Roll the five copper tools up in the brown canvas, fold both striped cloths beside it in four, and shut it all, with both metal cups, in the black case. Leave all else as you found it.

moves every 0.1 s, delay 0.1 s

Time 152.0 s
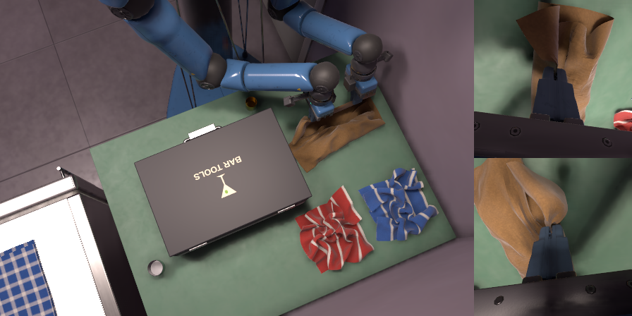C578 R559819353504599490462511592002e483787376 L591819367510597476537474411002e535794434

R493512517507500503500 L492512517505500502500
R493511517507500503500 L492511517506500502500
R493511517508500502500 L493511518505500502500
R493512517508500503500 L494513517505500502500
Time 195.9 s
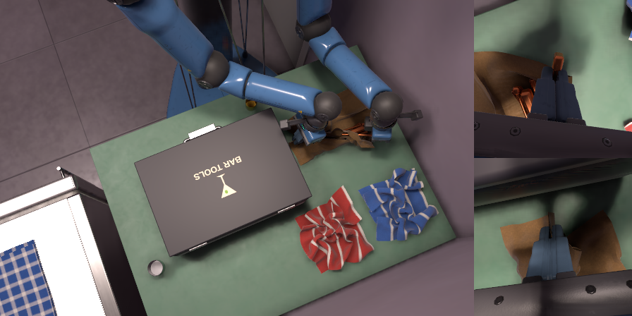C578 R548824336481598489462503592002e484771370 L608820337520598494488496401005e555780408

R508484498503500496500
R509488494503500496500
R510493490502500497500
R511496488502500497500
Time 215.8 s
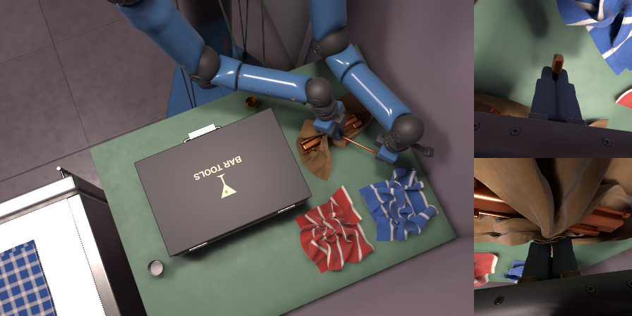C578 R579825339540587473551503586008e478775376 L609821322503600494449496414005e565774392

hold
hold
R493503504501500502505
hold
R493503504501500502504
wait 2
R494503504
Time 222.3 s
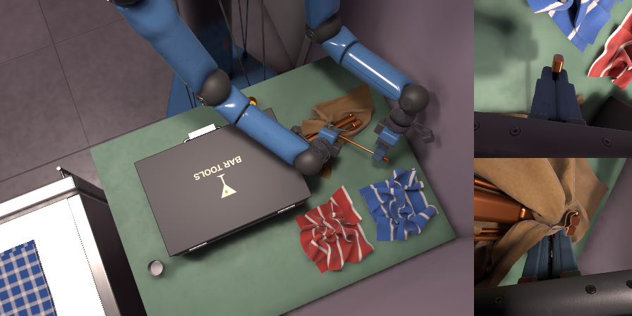C578 R578825342550568553523430568008e485767356 L605818320483588455443454432005e562778405

L507497496
R497502503500499501509 L507497496
hold
hold
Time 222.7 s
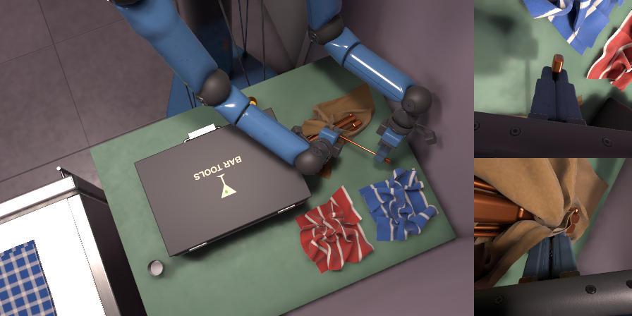C578 R578825342550569553524430568008e485767356 L606817319483588455443454432005e563778404

hold
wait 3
R496503503501499501505
hold
R496503504501499501504
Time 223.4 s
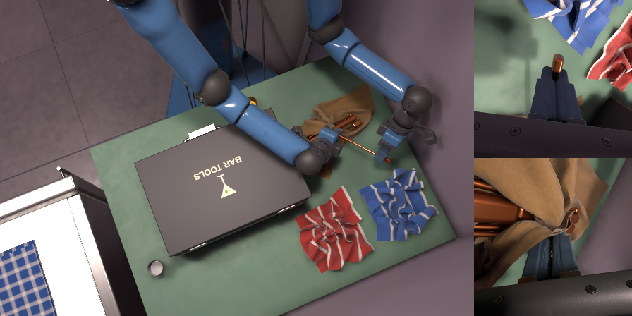C578 R579825342551568553523430568008e485767356 L606817319483588455443454432005e563778404

hold
hold
hold
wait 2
R495503503501499502503
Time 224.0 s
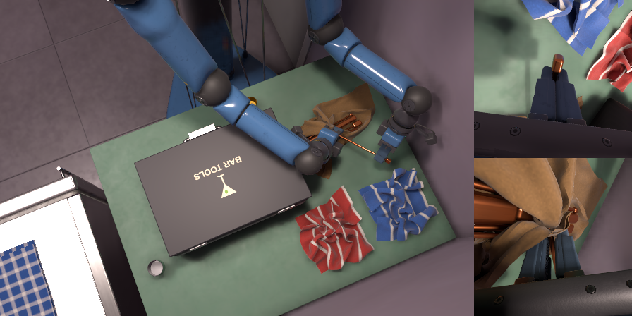C578 R579825342551568553522430568012e485767356 L606817319483588455443454432005e563778404

hold
hold
hold
R496504503
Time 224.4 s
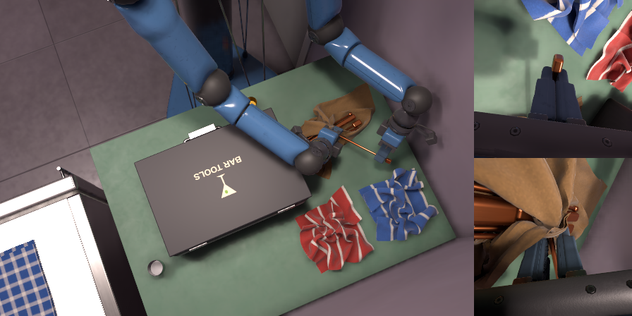C578 R578825342551568553522430568015e485767356 L606817319483588455443454432005e563778404

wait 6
R496502503 L501497499
R496501503 L499496501
R496500503 L498496502
R497499502 L497497502
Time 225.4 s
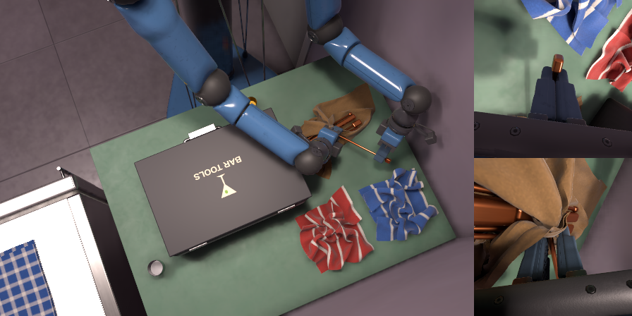C578 R578824342550568554523430568015e485767356 L606817320484587454442454432005e562778405

R498499501500499501497 L498497501
hold
hold
hold
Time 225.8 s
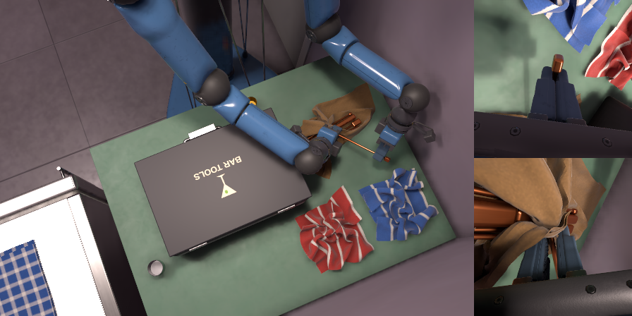C578 R577824343549568554523430568012e485767356 L605816320484587454442454432005e562778406

hold
R500500501500500500497
R500500501500500500508
hold
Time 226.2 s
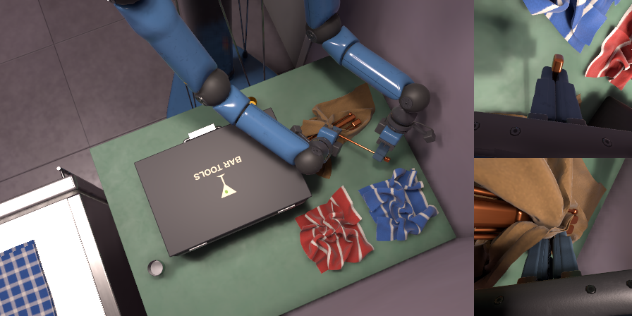C578 R578824343549568554523430568009e485767356 L605816320484587454442454433005e562778406

L502499499
L503499498
L504498498
L505498498
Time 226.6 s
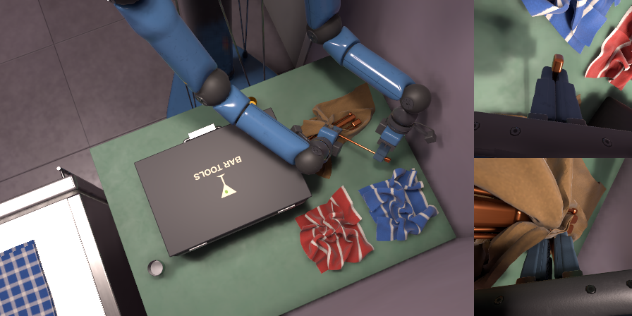C578 R578824342549568554523430568010e485767356 L606816320484587454442454432005e562778405

L505498497
L505497496
L506496496
L507496496
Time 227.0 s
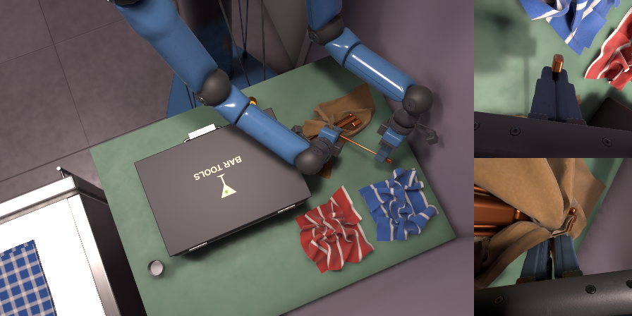C578 R579823342550568553522430568010e485767356 L606816319483588455443454432005e563778404

L508496496
L508495495
hold
L507495496
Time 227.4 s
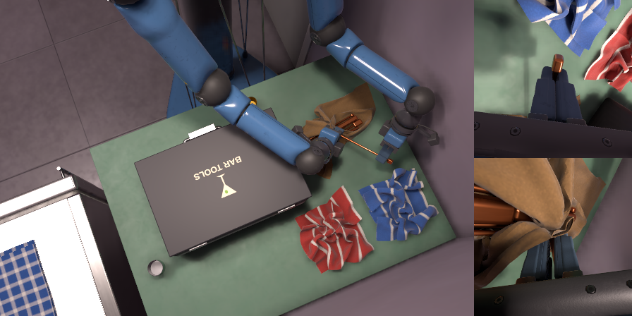C578 R579823342551568553522430568010e485767356 L607816319482588455443454432005e564777403

hold
hold
hold
hold
hold
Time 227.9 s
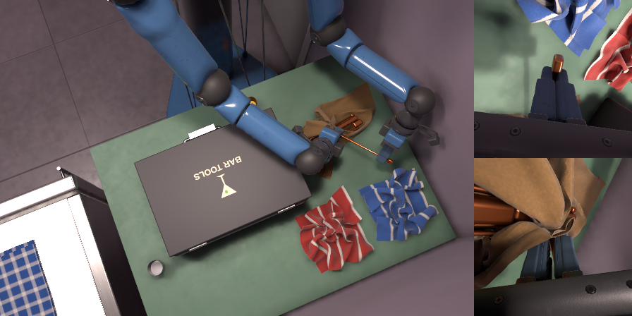C578 R579823341551568553522430568010e485767356 L607816319482588455443454432005e564777403

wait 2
L502497499
L498498502
R494503504501499502500 L495499504
R496502503501499502497 L493501505
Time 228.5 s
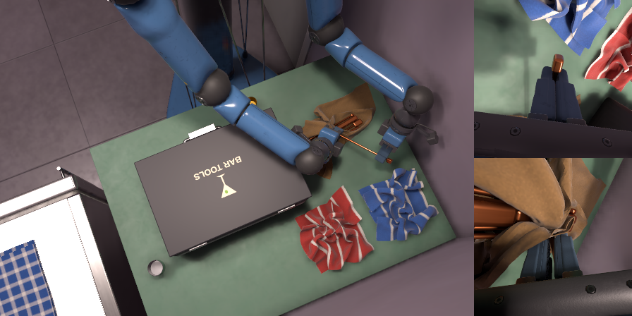C578 R578824342550568553523430568010e485767356 L606816319484588454442454432005e562778405

L495501503
R500499500500500500500 L498500501
hold
hold
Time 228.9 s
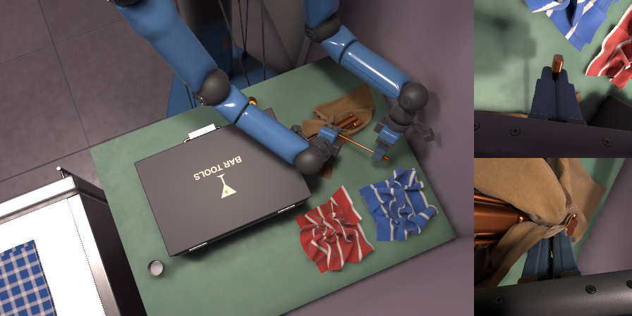C578 R577824343549568554523430568007e485767356 L604816320484587454442454433005e561779406

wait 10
R500500500
hold
hold
hold
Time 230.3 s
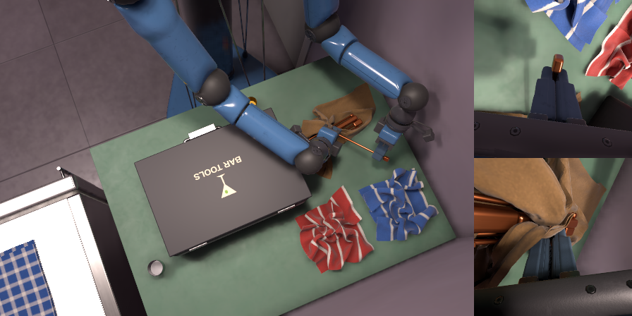C578 R577824343549568554523430568007e485767356 L604816320484587454442454433005e561779406

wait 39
L499500500501500500510
L499500500501500500504
L500500501500500500509
L500500501
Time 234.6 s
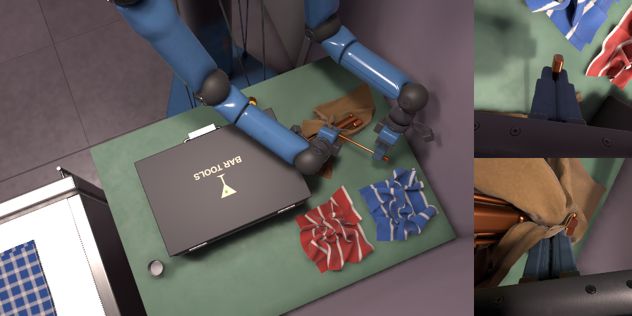C578 R577824343549568554523430568007e485767356 L604816320485587454442454432007e561779406

hold
hold
L496501502
L490503506
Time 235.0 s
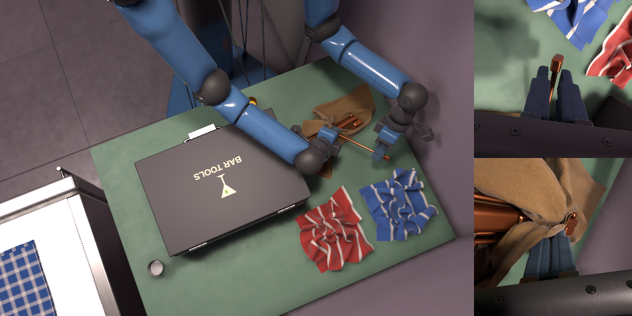C578 R578824343549569554523430568006e485767356 L604816321485587454442454432014e560779407

L485504510
L484504511
L484504510
L484504510
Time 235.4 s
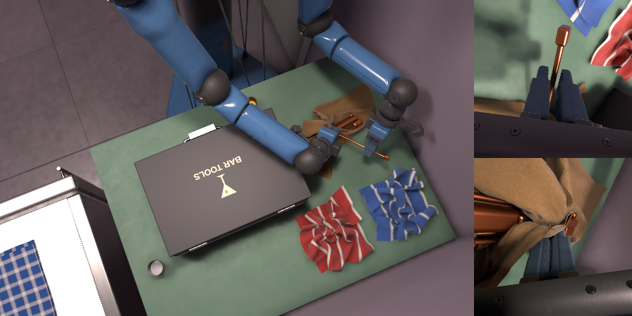C578 R577824343549568554523430568006e485767356 L597818325485587454442454432014e555780412

L485505510
L485505510
L484504510
L484504510
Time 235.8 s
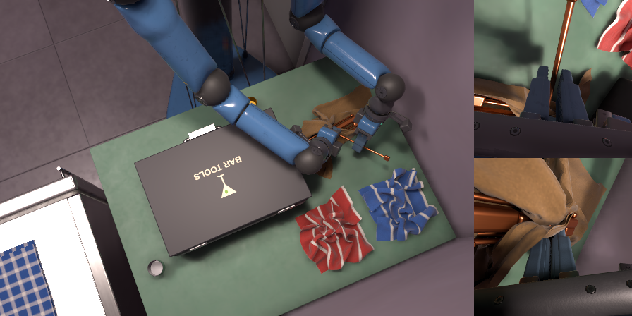C578 R577824343549568554523430568006e485767356 L590820330485588454442454432014e549781418

L488503508
L494502504
hold
hold
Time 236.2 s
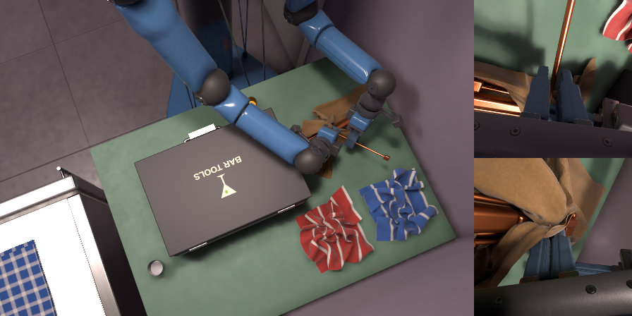C578 R577824343549569554523430568006e485767356 L587821332485587454442454432014e547782421

L500499500500500500496
hold
hold
hold
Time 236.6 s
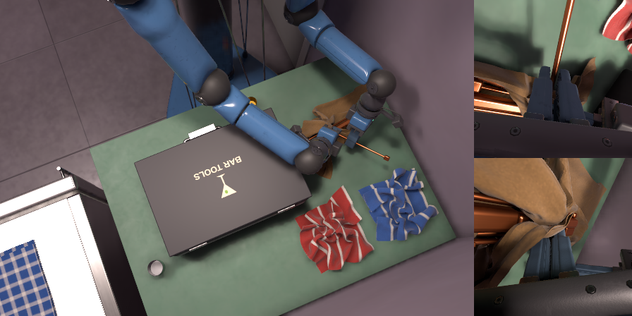C578 R577824343549569554523430568006e485767356 L587821332485588454442454432010e547782421

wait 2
L500500500
L500500500500500500503
L500500500500500500503
L500500500500500500503
L500499500500500500503
L500499500500500500503
L500500500500500500497
hold
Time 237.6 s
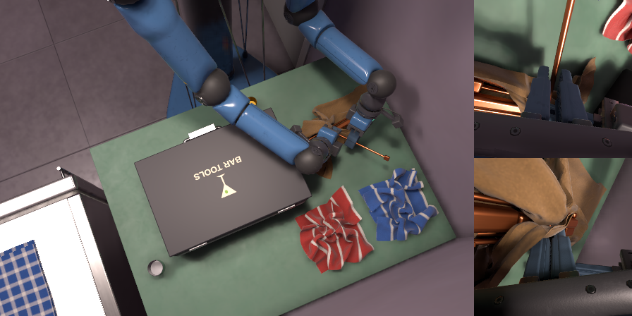C578 R577824343549569554523430568006e485767356 L587821332485588454442454432013e547782421

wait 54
R500499500500500500503
hold
R500499500500500500510
hold
hold
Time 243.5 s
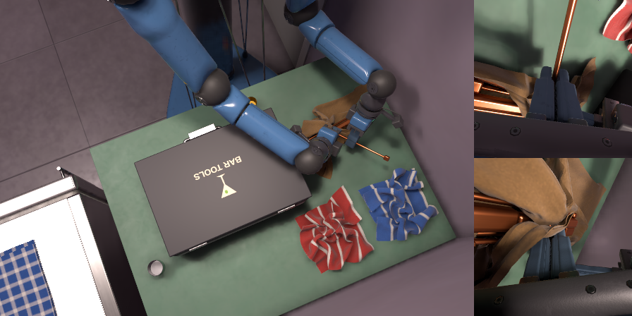C578 R577824343549569554523430568006e485767356 L587821332485588454442454432007e547782421

hold
hold
hold
L500499500500500500495
hold
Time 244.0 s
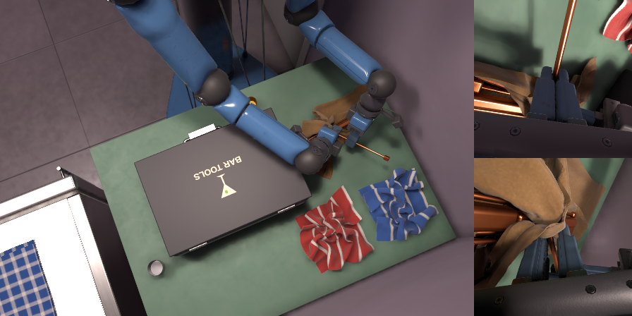C578 R578824343549568554523430568016e485767356 L587821332485588454442454432006e547782421

R497497498
R493492494
R491488490
R491486489
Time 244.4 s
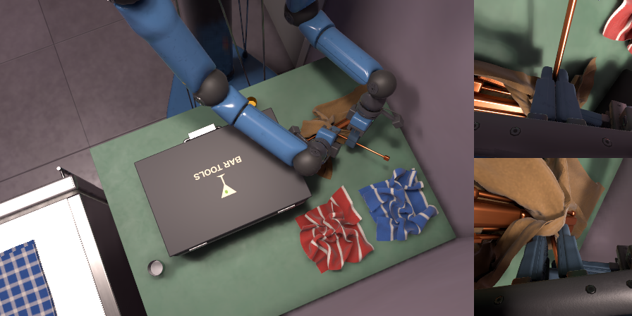C578 R575821340549569554523430568016e483768356 L587821332484588454442454432005e547782421

R492488489497498501503
R496493487492495503500
R499495485488492504506
R500495484487491504500
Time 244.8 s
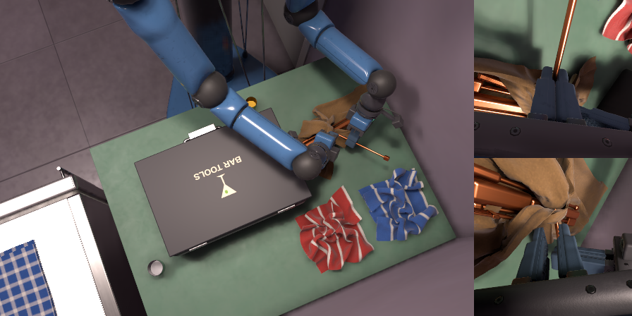C578 R573817334543576549521439576022e484767354 L587821332485588454442454432005e547782421

R499496484487492505503
R499496484487492505500
R499495485488492504500
R499495485488492504500
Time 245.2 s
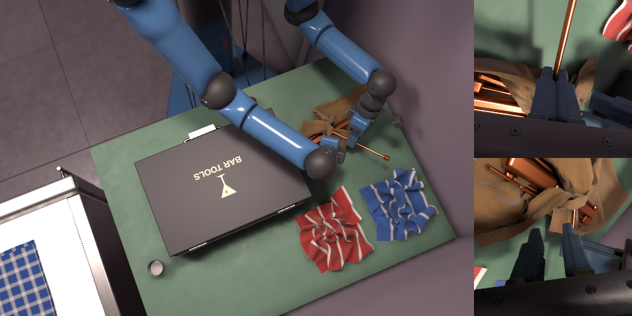C578 R573815327532587538514456589025e489763352 L587821332485588454442454432005e547782421

R499495484487491505505
R500495483487491505500
R499497486489491505500
R498502490491489506500
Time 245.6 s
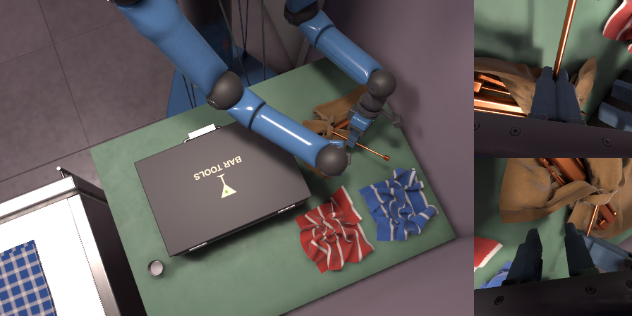C578 R572814320521595525503474596030e494759351 L587821332485588454442454432005e547782421

R498505492492488507504
R498505492492488508500
R498505492492488508500
R498505493492488508500
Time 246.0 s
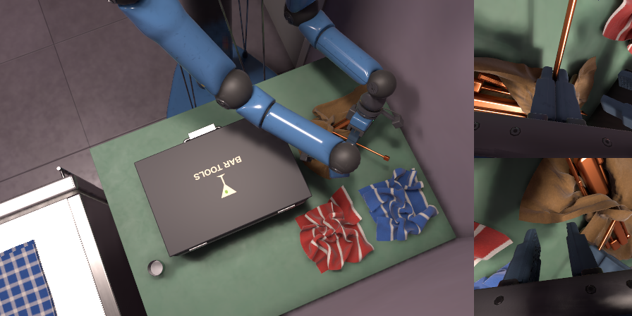C578 R571816316506599516487485598034e500754350 L587821332485588454442454432005e547782421

R498505492492488508504
R498505492493488508500
R498505492493487508500
R498504491492487508500
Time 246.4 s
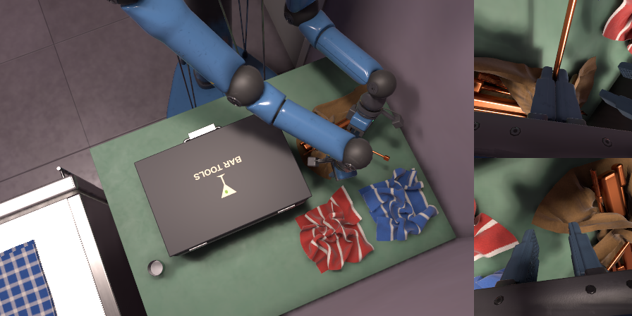C578 R570819313491600505470493595038e507747349 L587821332485588454442454432005e547782421

R498503494494491506500
R499501498497496502500
R500500499499499500503
hold
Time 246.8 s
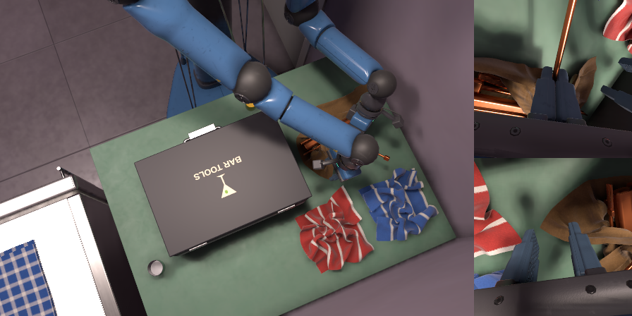C578 R570820311486599498462496592038e509744349 L587821332485588454442454432005e547782421

R500499500
hold
hold
hold
hold
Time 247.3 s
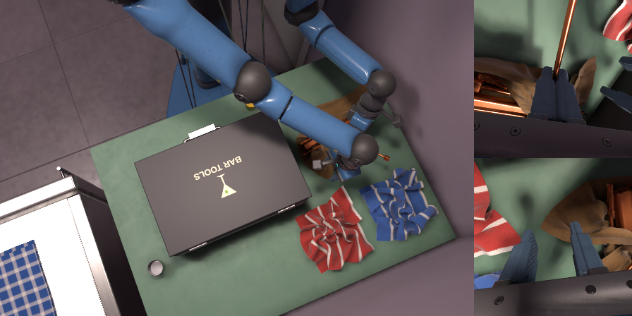C578 R570819311486599498462497592041e509744350 L587821332485588454442454432005e547782421

R500499500e500505500 Le500504499
Re498511501 L499499500e501509499
Re498517501 Le502513498
Re498519501 Le502515497
